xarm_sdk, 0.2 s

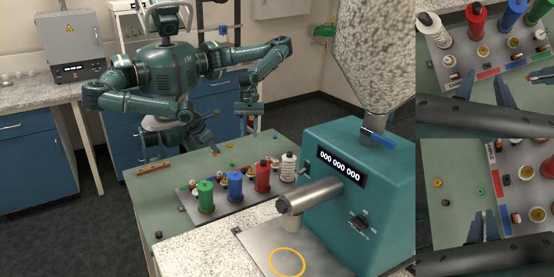R 446 24 112, -1 50 -87, 100 1 0, 7. L 484 152 158, 44 -25 -86, -49 -87 0, 37. Base. Camera 1327 -368 709, -80 33 -50, 41 91 -5
right.set_servo_cartesian([446.3, 23.6, 112.2, -179.8, -29.7, 90.5])
right.set_gripper_position(52)
left.set_servo_cartesian([484.5, 152.3, 158.2, 179.9, -30.2, -29.4])
left.set_gripper_position(282)
base.move(0.0, 0.0, 0.0)

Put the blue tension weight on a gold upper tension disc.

right.set_servo_cartesian([475.6, 60.5, 108.4, -180.2, -29.8, 90.4])
right.set_gripper_position(0)
left.set_servo_cartesian([453.2, 205.2, 144.6, 180.0, -29.8, -29.5])
base.move(-0.1, 0.0, 0.0)
